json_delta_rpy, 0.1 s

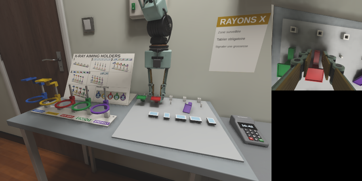R 761 -311 42, 5 0 -100, 4 -100 0, 32. Camera 135 -400 284, 90 30 -31, 31 -95 -1

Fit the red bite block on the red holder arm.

{}
